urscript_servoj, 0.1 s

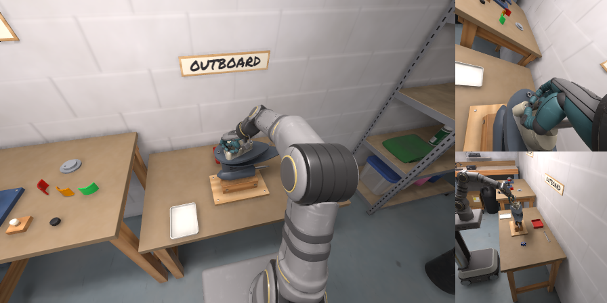R joints 17 17 10 98 36 48 -74, 525 27 304, 0 0 -100, 70 72 0, 2, tips 15 28 90, 15 50 92, 5 37 59. Torso joints 529. Base. Head -12 44. Camera 20 142 805, 70 -15 -69, -21 -98 0
servoj([0.2904, 0.2975, 0.1725, 1.7060, 0.6301, 0.8381, -1.2947])
rq_move(247)
set_thumb([0.015, 0.028, 0.090])
set_index([0.015, 0.050, 0.092])
set_middle([0.005, 0.037, 0.059])
set_torso([0.529])
set_base([0.000, 0.000, 0.0000])
set_head([-0.2083, 0.7680])

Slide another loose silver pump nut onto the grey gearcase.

servoj([0.2926, 0.2891, 0.1707, 1.7011, 0.6307, 0.8493, -1.2866])
rq_move(255)
set_thumb([0.015, 0.031, 0.089])
set_index([0.016, 0.044, 0.090])
set_middle([0.005, 0.037, 0.056])
set_base([0.000, 0.000, 0.0001])
set_head([-0.2070, 0.7675])
